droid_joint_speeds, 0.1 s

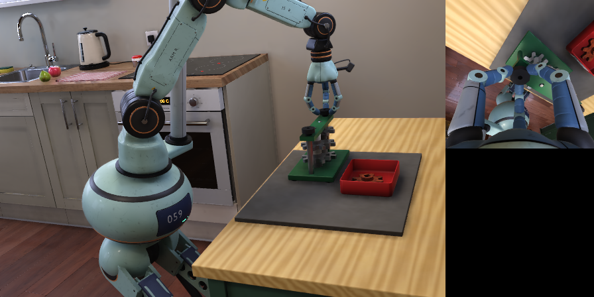R joints -51 22 90 -10 61 125, 325 400 166, 0 0 -100, 34 -94 0, 28, tips 0 -21 146, 20 10 146, -20 10 146. Torso joints 161. Base. Camera 1054 -973 587, -61 73 -31, 79 60 -12

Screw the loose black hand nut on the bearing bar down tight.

[0.00, -0.01, 0.02, 0.00, -0.01, 1.17, 0.90, 0.000, 0.000, 0.000, 0.000, 0.000, 0.000, 0.000, 0.000, 0.000, 0.000, 0.000, 0.000, 0.00]
